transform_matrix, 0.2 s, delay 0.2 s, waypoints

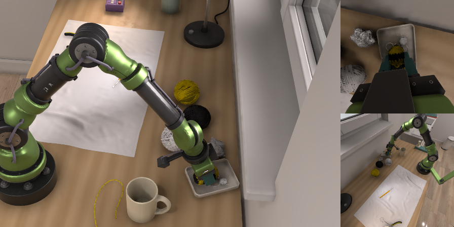R 373 -320 34, 35 -7 -93, -36 -93 -7, 36. Camera -251 -790 1061, 49 49 -72, 74 -67 5
matrix: 0.865 -0.356 0.353 0.373 -0.356 -0.932 -0.067 -0.320 0.353 -0.068 -0.933 0.034; gripper: 0.036

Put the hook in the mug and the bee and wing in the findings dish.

matrix: 0.863 -0.360 0.354 0.373 -0.360 -0.930 -0.070 -0.320 0.355 -0.067 -0.932 0.029; gripper: 0.033
